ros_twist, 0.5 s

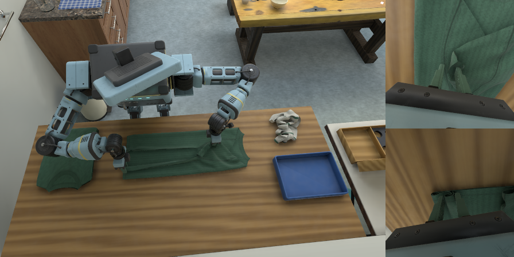R 428 -99 30, 24 0 -97, -97 0 -24, 26. L 314 392 40, -1 0 -100, 100 -1 -1, 26. Base. Camera 858 216 1172, -49 5 -87, 9 100 1

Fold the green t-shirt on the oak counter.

right_twist: {linear: {x: -0.034, y: 0.000, z: 0.001}, angular: {x: -0.01, y: 0.16, z: 0.01}}
right_gripper: {position: 0.025}
left_twist: {linear: {x: 0.060, y: -0.002, z: 0.038}, angular: {x: 0.00, y: 0.00, z: 0.00}}
left_gripper: {position: 0.019}
cmd_vel: {linear: {x: 0.000, y: 0.000}, angular: {z: 0.000}}
